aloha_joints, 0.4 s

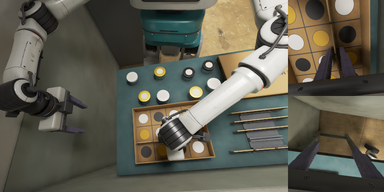R joints 91 37 -84 66 -92 97 -78, 579 -281 939, 0 0 -100, -96 -30 0, 90. L joints 94 8 -114 55 -73 74 -29, 581 78 836, 0 0 -100, 95 30 0, 20. Torso joints 333. Base. Camera 619 59 1425, -33 -21 -92, -21 97 -14
[1.646, 0.136, -1.987, 0.962, -1.267, 1.287, -0.501, 0.16, 1.591, 0.640, -1.469, 1.155, -1.600, 1.684, -1.358, 0.70, 0.333, 0.000, 0.000, 0.000]

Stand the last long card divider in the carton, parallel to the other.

[1.693, 0.150, -1.969, 0.984, -1.253, 1.331, -0.497, 0.16, 1.591, 0.641, -1.469, 1.156, -1.600, 1.684, -1.357, 0.70, 0.333, 0.000, 0.000, 0.000]
